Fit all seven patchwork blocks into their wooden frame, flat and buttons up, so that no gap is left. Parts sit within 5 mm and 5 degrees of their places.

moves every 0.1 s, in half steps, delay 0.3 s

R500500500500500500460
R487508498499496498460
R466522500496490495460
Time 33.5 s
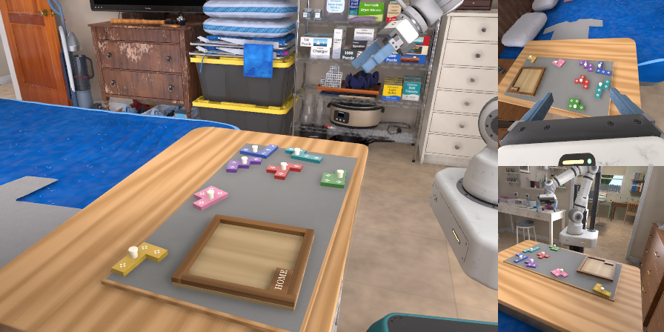C524 R564552490426567497507512599110e646472417

R443538501497486491460
R427548503498484488460
R417554500502484487460
R410560503503486486460
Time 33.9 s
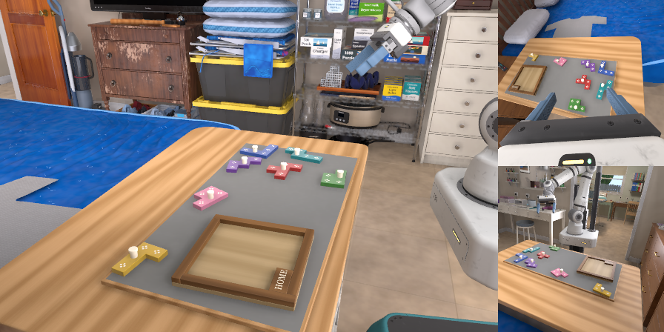C524 R559555490428569493503514599093e645471421

R406560504506486487460
R406560504507488489500
R406560504510490492500
R405560507512492493500
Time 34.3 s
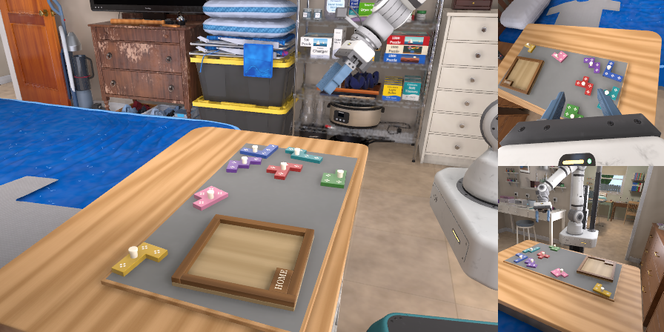C524 R539569490438577486492512599053e629468445

R409556507511492496500
R419550506511494496500
R434540505509496497500
R446530504508498499500
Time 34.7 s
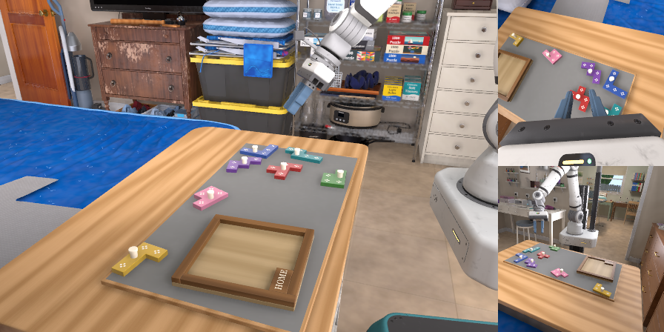C524 R522580491443581487486506599031e615471455

R465520504
R485508501
hold
hold
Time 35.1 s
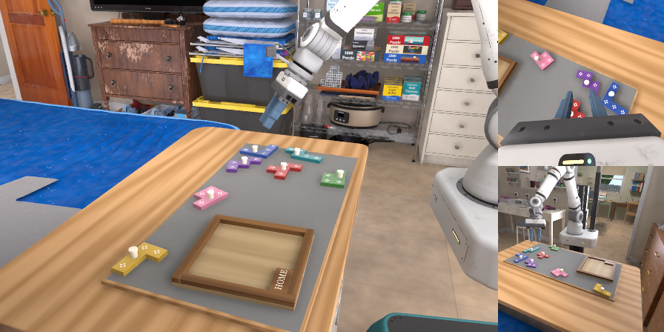C524 R508589492445583490484501599031e600476461

R501502502
R502512510
R500526519
R489542517
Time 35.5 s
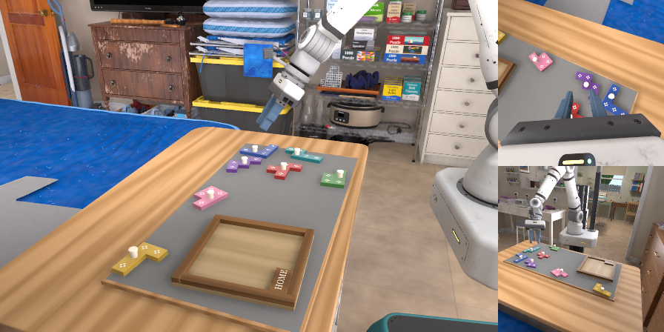C524 R508589492445583491484500599031e599477462

R476552509
R468554501
R469550496
R473540497
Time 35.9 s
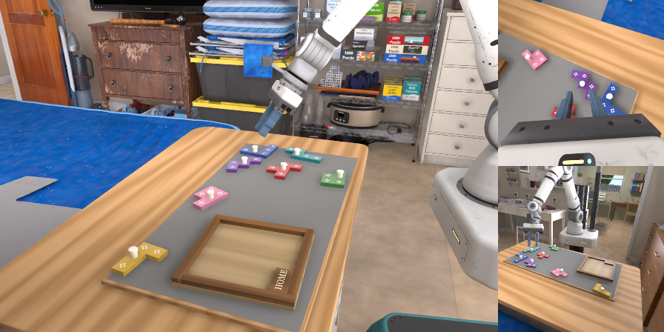C524 R506596495445583491484500599031e595479465

R480532497
R489518498
hold
hold
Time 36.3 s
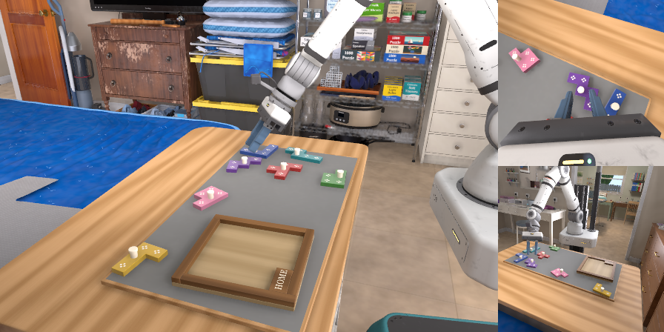C524 R500606495445583491484500599031e586485469

hold
R493512498
R486526497
R484530497
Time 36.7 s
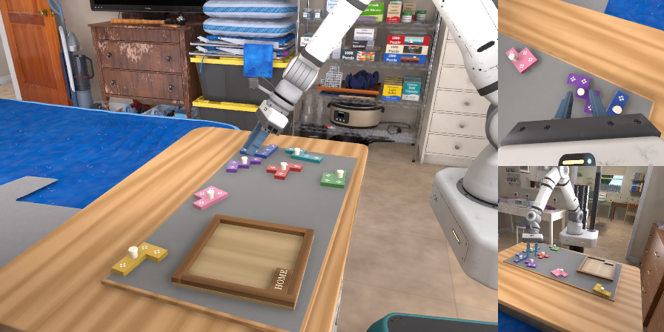C524 R499607494445583491484500599031e583486469

R487522498500500500469
R491510499
R495504498
hold
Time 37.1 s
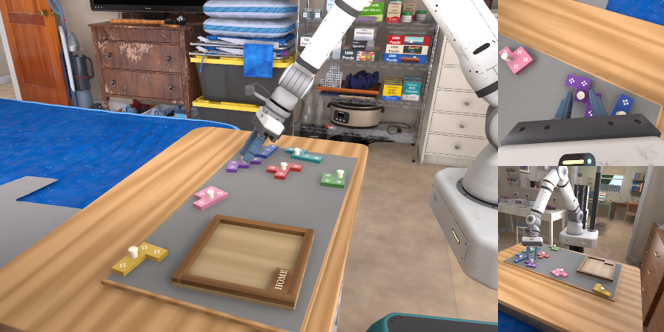C524 R497612494445583491484500599031e580489470

hold
hold
hold
hold
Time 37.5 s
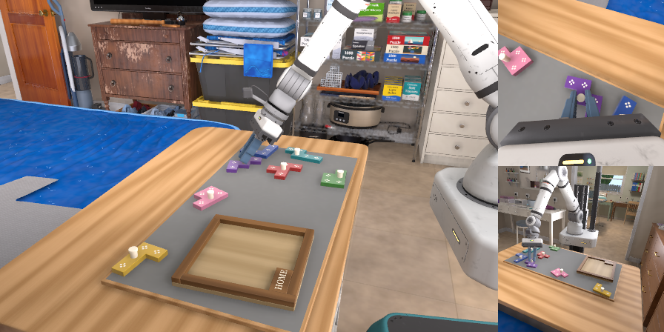C524 R496613494445583491484500599014e578490471

hold
R500478500
R501456497500498500500
R502438482501492504500
R501434461504486505500
R498446430501476504500
R501464404501466502500
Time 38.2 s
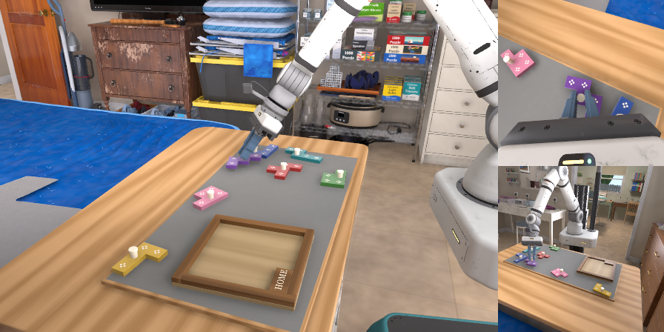C524 R496609493445583490483500599014e581488469

R501480391500462500500
R502486387497462499500
R502492389497460499500
R503496390499460498500
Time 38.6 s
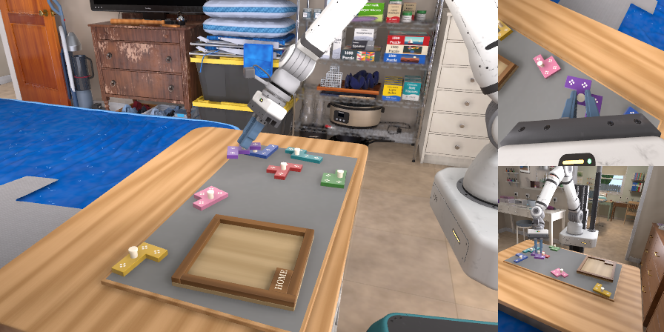C524 R496598480445582483467498594014e587482462

R504498392499462498500
R504498394497462499500
R505498396497460499500
R503500397499460498500
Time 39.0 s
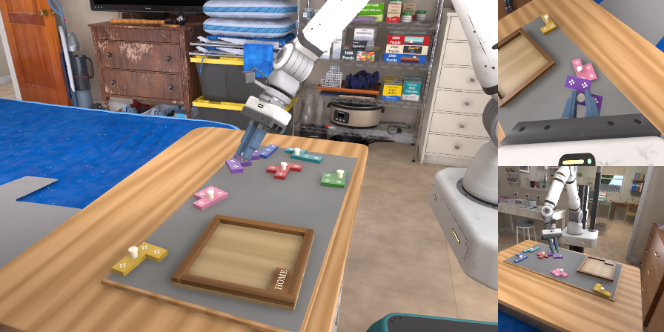C524 R496596457453582468442499582014e587481455

R503500397500462500500
R504500399500462500500
R504500399500462500500
R505502401500462500500
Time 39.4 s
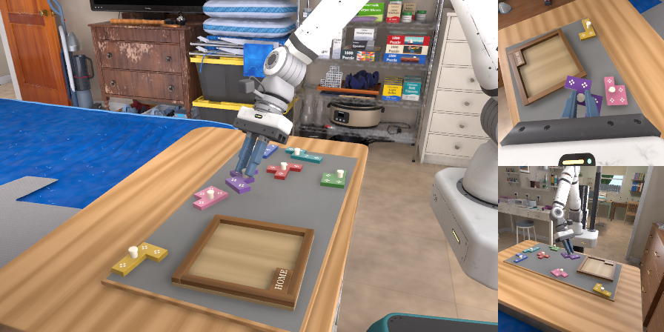C524 R497596434465582455421500562014e584482449

R505504401498462501500
R506504400498462501500
R506508400500462500500
R504510405501462502500
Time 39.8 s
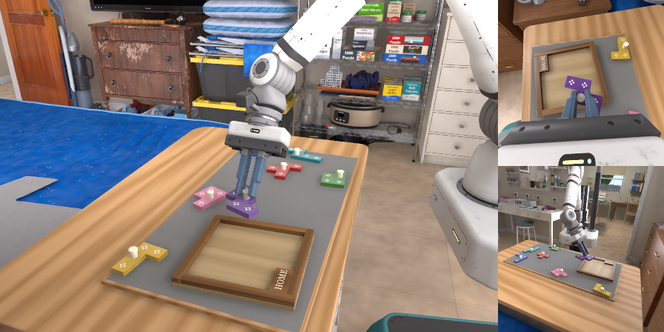C524 R497596410480583447406500535014e578485440

R503520420500470500500
R502530440499478498500
R501536468499488498500
R500536489500496500500
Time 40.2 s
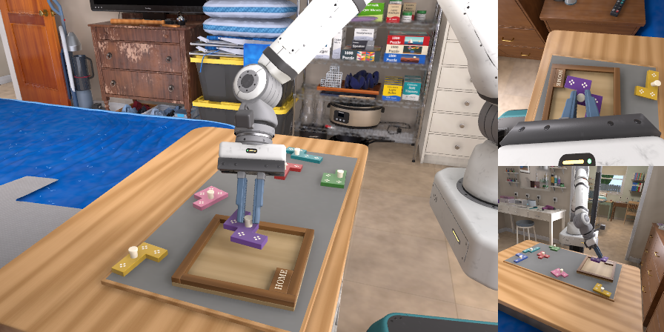C524 R498598392493583444401499511014e573489433

R503522501
hold
hold
hold
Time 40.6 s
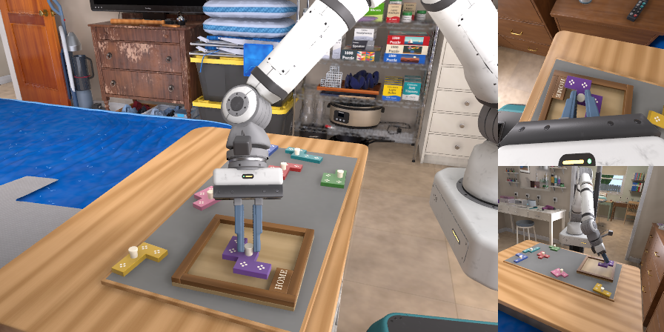C524 R499605383500583444400500500014e568494428

R499506498
R499512498
R500512500
R502510499
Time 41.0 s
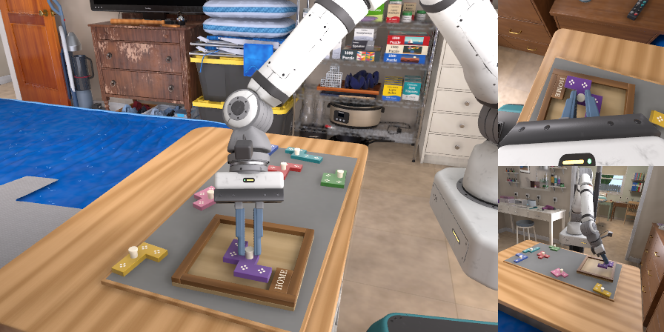C524 R499606384500583444400500500014e567494428

R502510499
R500510500
R500510500
R500510500
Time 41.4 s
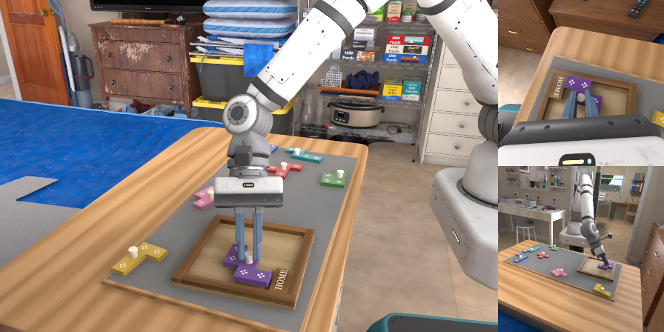C524 R499609383500583444400500500014e566495428

R500508500
hold
hold
R500500500500500500510
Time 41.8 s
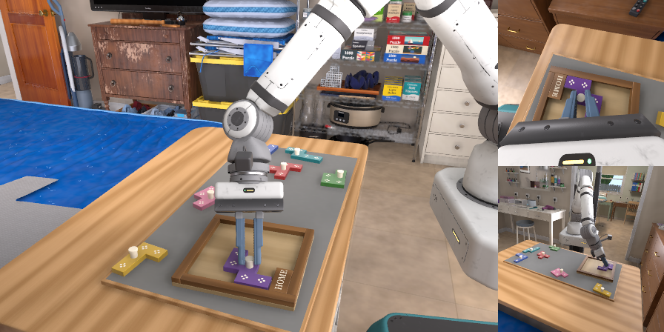C524 R499611383500583444400500500014e565496428

R500500500500500500508
hold
hold
R500496500
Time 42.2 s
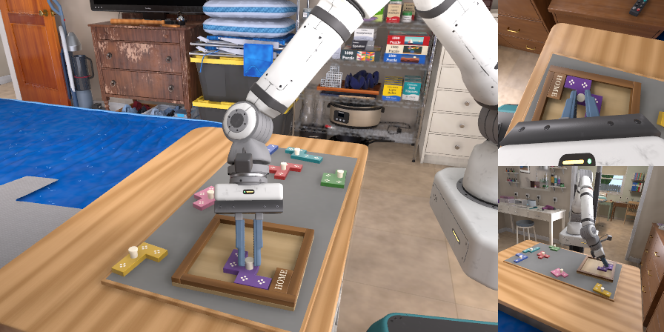C524 R499611383500583444400500500016e565497428

R502480506
R498460511500500500508
R485446518498500501500
R468444524
R441456530497500499500
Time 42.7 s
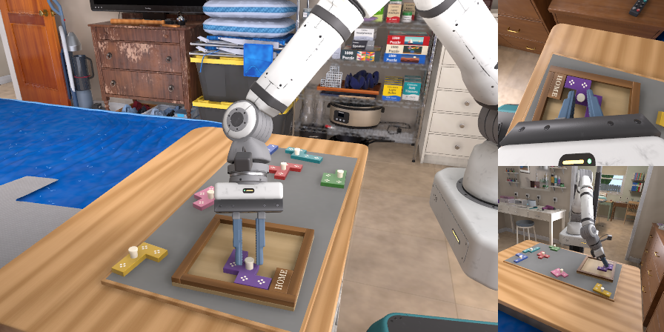C524 R499610384500583444400500500022e565496428

R419472534499498496500
R404488535
R401494533501498497500
R401498533502496499500
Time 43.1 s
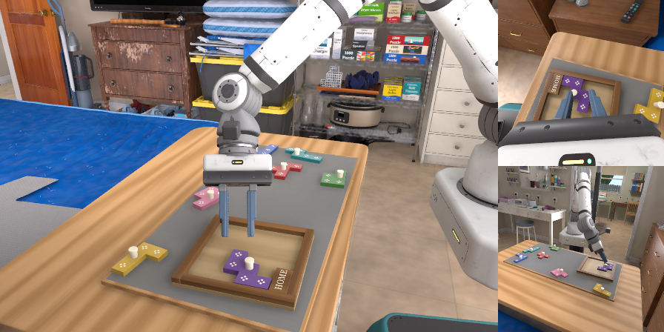C524 R492599388500582443400500500030e567494431

R401504531504496501500
R400510530505498502500
R404512524506498504500
R419524512506496506500
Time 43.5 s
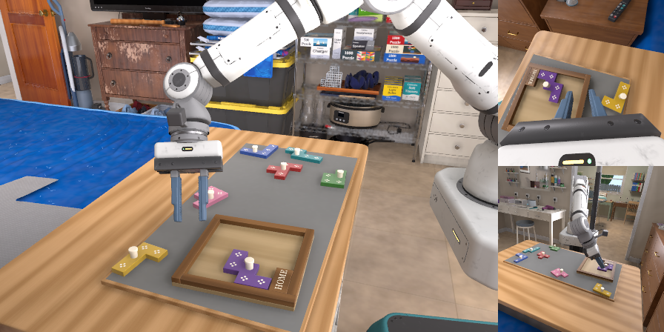C524 R472597396503582443400503498030e554508435

R439534501506496504500
R466536489503496503500
R489532483
R501518485
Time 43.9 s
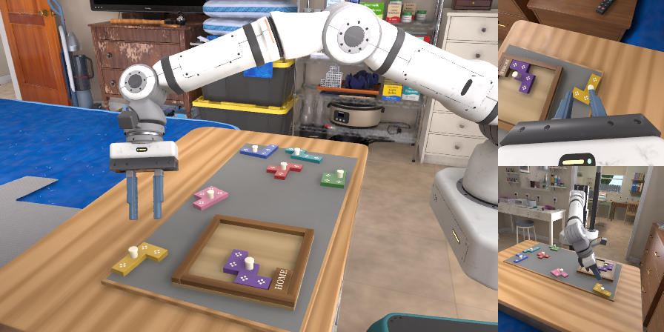C524 R453601401503585447400501495030e542529436

hold
hold
hold
hold
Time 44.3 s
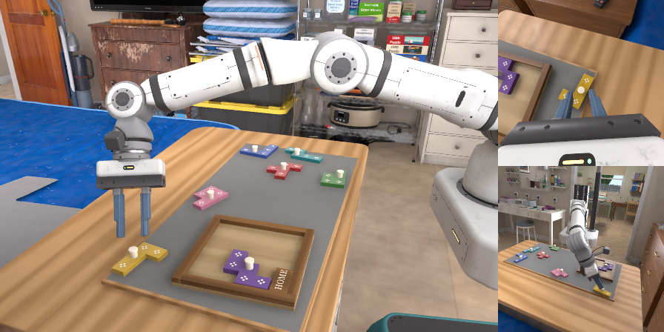C524 R449607398503586448400500493030e538538434

hold
R501512491
R502526482
R501530480
R502524487500500500470
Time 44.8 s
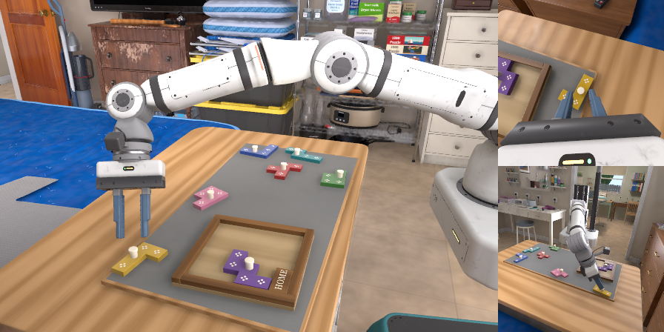C524 R448608398503586448400500494030e538538434

R499514492
R501506496
hold
hold
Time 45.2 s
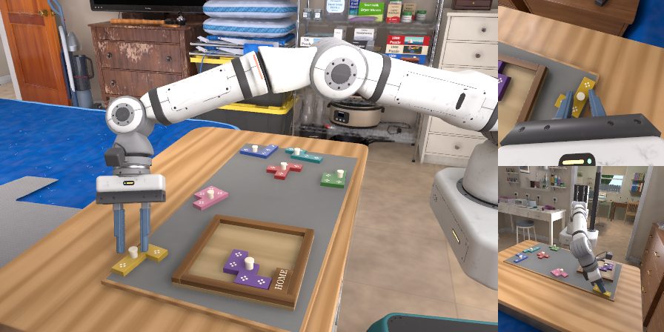C524 R449613395503586448400500494024e537541432

hold
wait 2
R500478500
R500458500500502500500
R499448498496512499500
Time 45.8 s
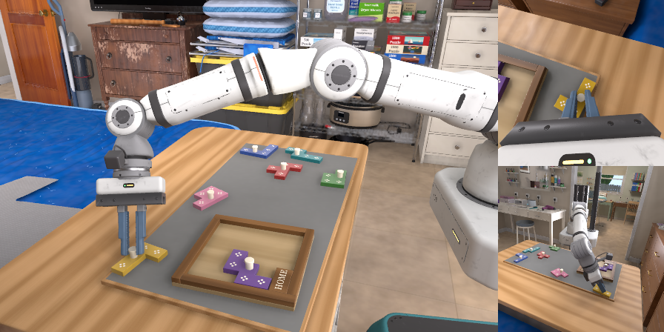C524 R449614394503586448400500494014e537541432

R501458497489522500500
R499466498485528499500
R501472497483532500500
R501476497485536499500
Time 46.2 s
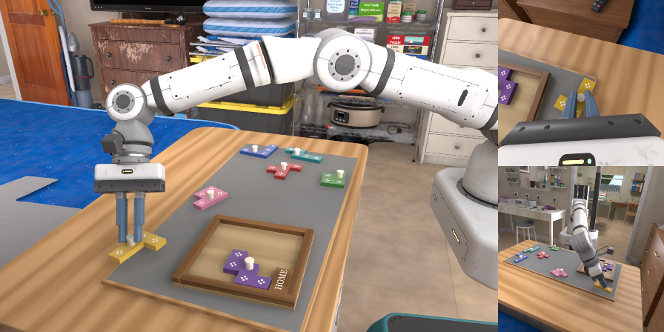C524 R448606394500584446400500499014e539537432

R504478499485536499500
R506478500487536498500
R508482499489536498500
R511482500488536496500
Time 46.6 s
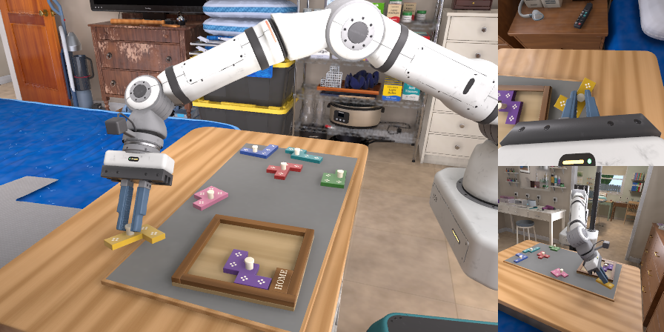C524 R449600393485577438404502526014e545521435

R513486500490536495500
R513488502490536497500
R515490501492536496500
R514492503492536496500
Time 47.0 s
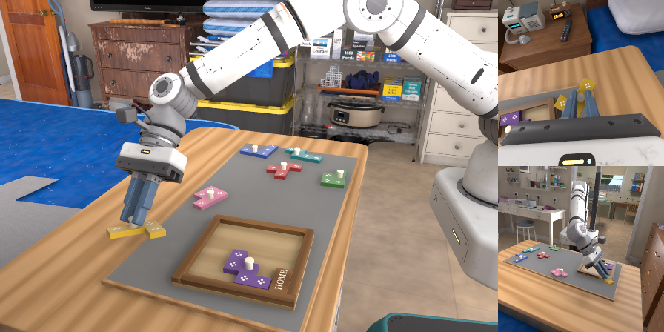C524 R451596394470572438414508551014e551511435

R514492503494536496500
R517494505494538496500
R518494504494538496500
R518496504496538495500
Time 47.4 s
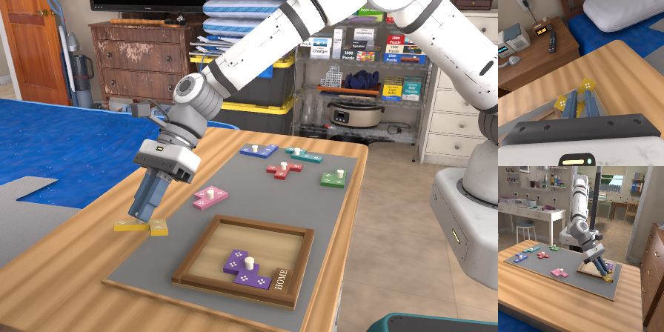C524 R454595394456570444431513571014e558503434

R519496506496538495500
R519496506497538497500
R519498506499538496500
R519500506499536496500
